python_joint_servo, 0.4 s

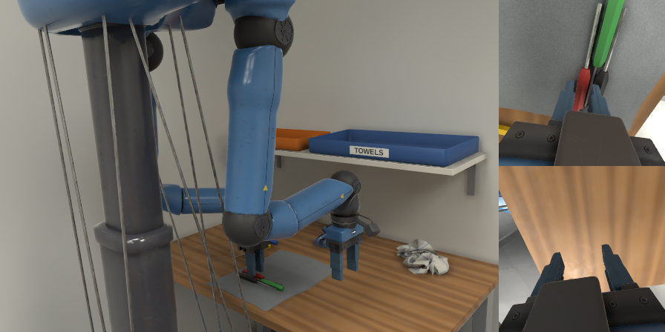R joints 3 -17 115 0 -98 -93, 330 -230 122, 0 0 -100, 100 0 0, 59. L joints -26 -11 93 0 -83 -64, 330 93 31, 0 1 -100, -100 0 0, 25. Torso joints 792. Camera -565 -805 623, 69 69 -20, 70 -71 -5
right.servo_j([0.059, -0.295, 2.004, 0.003, -1.707, -1.628])
right.gripper.move(0.059)
left.servo_j([-0.459, -0.185, 1.623, -0.006, -1.443, -1.109])
left.gripper.move(0.025)
torso.move(0.792)

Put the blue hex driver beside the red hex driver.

left.servo_j([-0.454, -0.195, 1.686, -0.006, -1.495, -1.114])
left.gripper.move(0.028)
